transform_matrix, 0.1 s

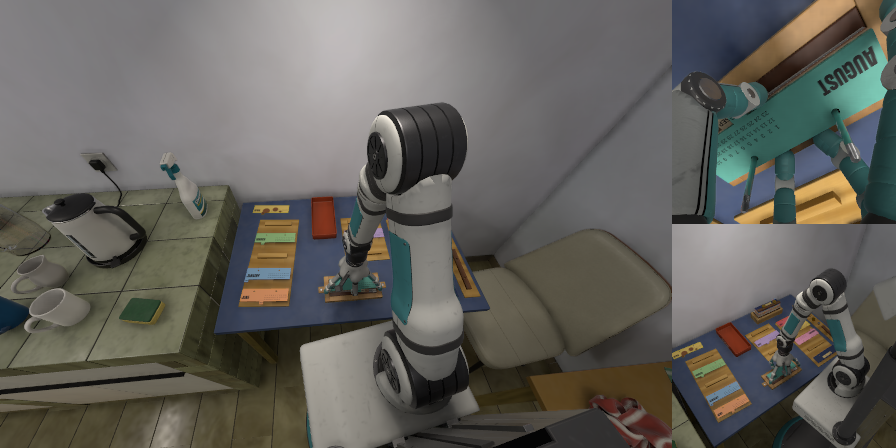R 384 13 35, -2 1 -100, 98 -18 -2, 52, tips 0 -34 147, 95 -31 142, 20 27 147, -19 28 147, -96 -31 141. Base. Camera 16 168 844, 62 -16 -77, -24 -97 0
matrix: 0.178 0.984 -0.020 0.384 0.984 -0.178 0.008 0.013 0.005 -0.021 -1.000 0.035; gripper: 0.052; thumb: 0.000 -0.034 0.147; index: 0.095 -0.031 0.142; middle: 0.020 0.027 0.147; ring: -0.019 0.028 0.147; little: -0.096 -0.031 0.141
base: 0.000 0.000 0.000

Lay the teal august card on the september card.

matrix: 0.178 0.984 -0.020 0.384 0.984 -0.178 0.008 0.014 0.005 -0.021 -1.000 0.036; gripper: 0.056; thumb: 0.000 -0.037 0.147; index: 0.096 -0.031 0.141; middle: 0.021 0.030 0.147; ring: -0.022 0.031 0.146; little: -0.096 -0.031 0.142
